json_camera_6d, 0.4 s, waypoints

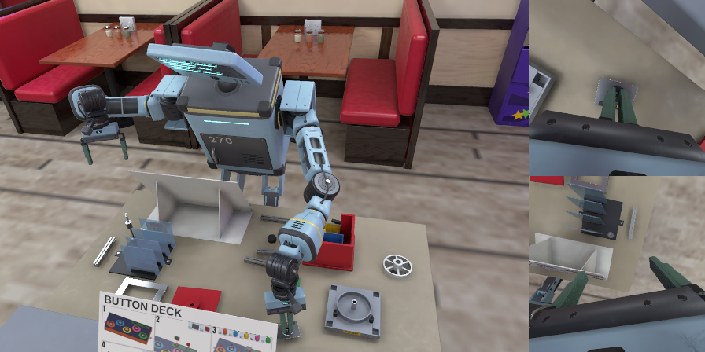R -546 -61 1377, 7 90 43, -98 14 -13, 110. L 67 445 1154, 8 93 36, -99 12 -8, 7. Base. Camera 1074, -5 -81 -58
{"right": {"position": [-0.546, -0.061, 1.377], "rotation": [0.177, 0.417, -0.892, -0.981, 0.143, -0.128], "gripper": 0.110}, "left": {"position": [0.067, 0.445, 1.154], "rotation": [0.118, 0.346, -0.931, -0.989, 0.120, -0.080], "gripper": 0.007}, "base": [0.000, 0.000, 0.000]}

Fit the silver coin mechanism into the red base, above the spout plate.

{"right": {"position": [-0.546, -0.062, 1.377], "rotation": [0.177, 0.416, -0.892, -0.981, 0.143, -0.128], "gripper": 0.110}, "left": {"position": [0.066, 0.425, 1.140], "rotation": [0.118, 0.343, -0.932, -0.989, 0.120, -0.081], "gripper": 0.000}, "base": [0.000, 0.000, 0.000]}
